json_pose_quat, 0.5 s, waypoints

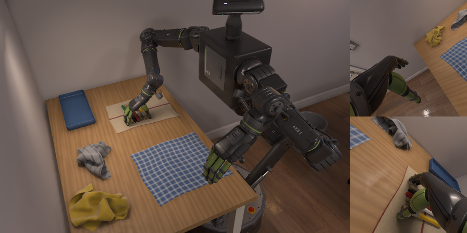R 393 -207 793, 2 0 -100, 100 0 2, 96, tips 15 -12 123, 21 106 124, 3 107 125, -13 107 122, -28 104 102. L 336 456 1065, 0 0 -100, -100 0 0, 96, tips 15 12 123, 21 -106 124, 4 -106 125, -13 -107 122, -28 -104 102. Base. Camera 677 915 1672, -31 -73 -60, -91 42 -4
{"right": {"position": [0.393, -0.207, 0.793], "rotation": [0.007, 0.707, 0.707, 0.005], "gripper": 0.096, "thumb": [0.015, -0.012, 0.123], "index": [0.021, 0.106, 0.124], "middle": [0.003, 0.107, 0.125], "ring": [-0.013, 0.107, 0.122], "little": [-0.028, 0.104, 0.102]}, "left": {"position": [0.336, 0.456, 1.065], "rotation": [0.001, 0.707, -0.707, 0.001], "gripper": 0.096, "thumb": [0.015, 0.012, 0.123], "index": [0.021, -0.106, 0.124], "middle": [0.004, -0.106, 0.125], "ring": [-0.013, -0.107, 0.122], "little": [-0.028, -0.104, 0.102]}, "base": [0.000, 0.000, 0.000]}

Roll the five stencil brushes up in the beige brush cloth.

{"right": {"position": [0.393, -0.179, 0.790], "rotation": [0.003, 0.707, 0.707, 0.002], "gripper": 0.095, "thumb": [0.015, -0.012, 0.124], "index": [0.021, 0.106, 0.125], "middle": [0.004, 0.105, 0.126]}, "left": {"position": [0.337, 0.457, 1.065], "rotation": [0.001, 0.707, -0.707, 0.000]}}
